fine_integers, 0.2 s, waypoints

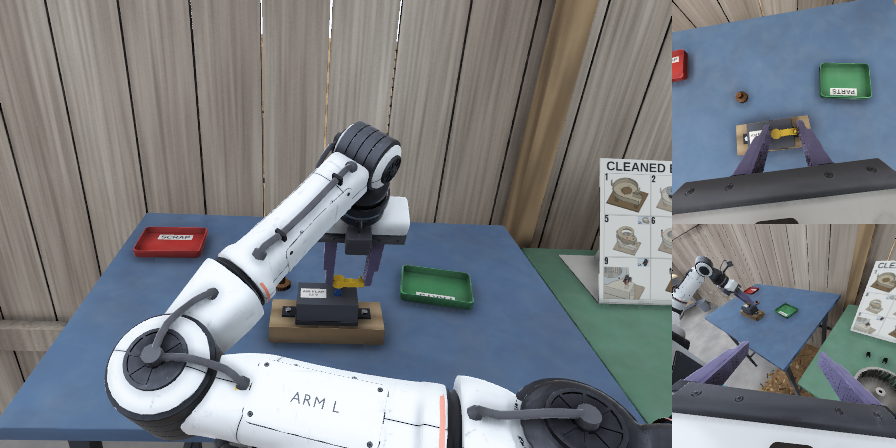R 334 -54 247, 31 78 -54, 77 -54 -33, 128. L 370 510 106, 39 16 -91, 37 -93 0, 48. Camera -232 334 520, 84 28 -46, 34 -94 6
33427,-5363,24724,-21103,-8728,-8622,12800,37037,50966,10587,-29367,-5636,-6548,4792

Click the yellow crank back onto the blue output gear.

33423,-5356,24724,-21101,-8731,-8623,12800,37036,50967,10188,-29379,-5613,-6546,3813
